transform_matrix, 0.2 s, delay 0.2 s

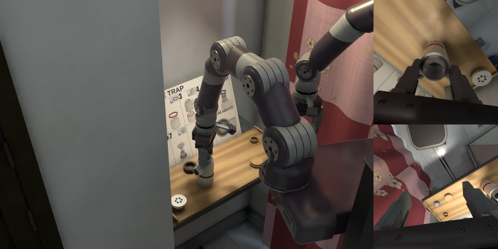R 283 49 332, 0 0 -100, 0 100 0, 94. L 452 299 132, 1 0 -100, -86 52 -1, 54. Base. Camera -700 585 1182, 78 -15 -61, -21 -98 -2
right matrix: -1.000 0.000 -0.001 0.283 0.000 1.000 -0.002 0.049 0.001 -0.002 -1.000 0.332; gripper: 0.094
left matrix: -0.516 -0.857 0.006 0.452 -0.857 0.516 -0.001 0.299 -0.002 -0.006 -1.000 0.132; gripper: 0.054
base: 0.000 0.000 0.000

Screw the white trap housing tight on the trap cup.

left matrix: 0.411 -0.912 0.005 0.451 -0.912 -0.411 -0.001 0.299 0.003 -0.004 -1.000 0.133
